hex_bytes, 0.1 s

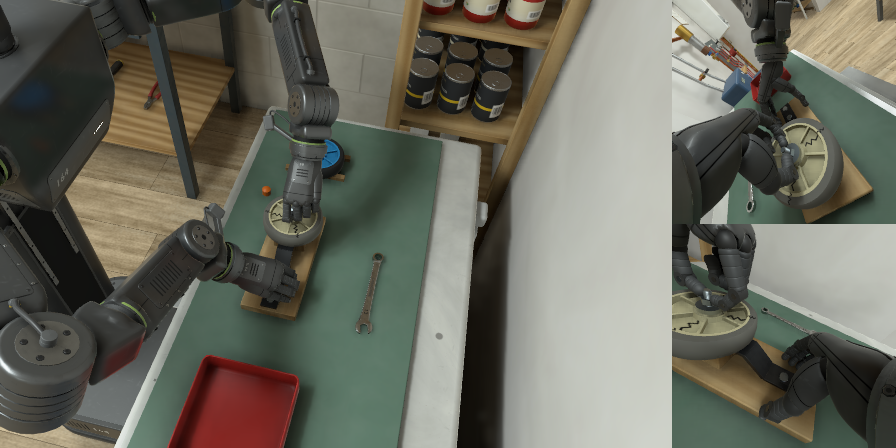R -72 839 521, 9 93 36, 98 -1 -22, 65, tips 12 0 104, 17 78 106, 3 78 105, -10 79 102, -24 80 90. L -33 786 625, 1 100 2, 16 -2 99, 3, tips 15 -28 89, 18 -49 91, 6 -37 59, -9 -34 53, -18 -33 48. Base. Camera 886, 4 79 61, 100 -5 0

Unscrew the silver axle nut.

80080080080080080031F8008008008008008008008008008008008008008008008098067FF7EF807631FFF8008008008008008008008008008008008008078097ED800800800
